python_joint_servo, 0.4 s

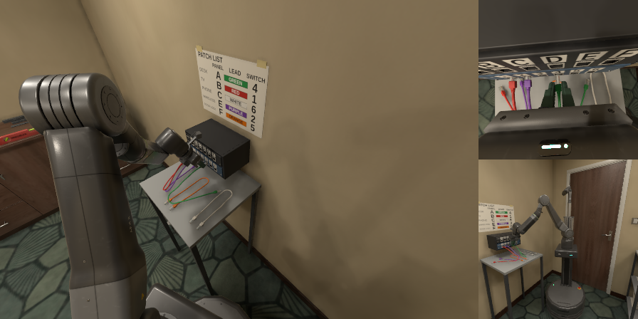R joints 58 46 88 -42 35 -94, 263 -577 135, -17 -45 -88, -93 37 -1, 12. Torso joints 520. Base. Head -67 42. Camera -136 -78 718, 28 -69 -67, -92 -38 0
arm.servo_j([1.012, 0.803, 1.530, -0.727, 0.616, -1.643])
arm.gripper.move(0.012)
torso.move(0.520)
base.move(0.000, 0.000, 0.000)
head.move(-1.177, 0.732)

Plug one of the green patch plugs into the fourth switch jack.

arm.servo_j([0.995, 0.804, 1.560, -0.832, 0.623, -1.498])
arm.gripper.move(0.000)
base.move(0.000, 0.000, -0.002)
